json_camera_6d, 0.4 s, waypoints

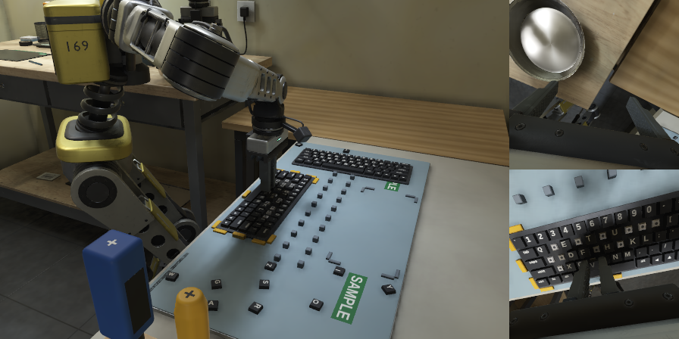R 29 30 913, 0 91 42, -43 38 -82, 16. L -174 -403 1361, 0 90 43, 98 8 -18, 110. Base. Camera 452, 0 -90 -43
{"right": {"position": [0.029, 0.030, 0.913], "rotation": [0.902, 0.181, -0.393, -0.432, 0.383, -0.816], "gripper": 0.016}, "left": {"position": [-0.174, -0.403, 1.361], "rotation": [0.194, -0.419, 0.887, 0.981, 0.082, -0.176], "gripper": 0.110}, "base": [0.000, 0.000, 0.000]}

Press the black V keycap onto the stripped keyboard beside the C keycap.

{"right": {"position": [0.031, 0.033, 0.915], "rotation": [0.901, 0.182, -0.394, -0.434, 0.382, -0.816], "gripper": 0.015}, "left": {"position": [-0.174, -0.403, 1.361], "rotation": [0.209, -0.419, 0.884, 0.978, 0.086, -0.191], "gripper": 0.110}, "base": [0.000, 0.000, 0.000]}
